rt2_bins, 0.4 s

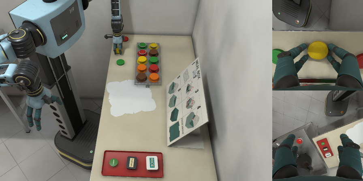R 269 -392 373, 0 0 -100, 0 100 0, 112, tips 19 -66 131, 19 66 131, -19 66 131, -19 -66 131. L 119 431 17, 0 0 -100, -40 92 0, 53, tips 19 34 131, 19 -35 131, -19 -35 131, -19 35 131. Base. Camera 814 -712 1134, -28 58 -76, 90 44 0

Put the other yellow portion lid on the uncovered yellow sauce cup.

0 128 128 128 128 128 128 0 128 128 128 128 128 128 128 128 128 128 128 128 128 128 128 128 128 128 188 128 124 128 128 132 128 128 132 128 128 124 128 128 128 128
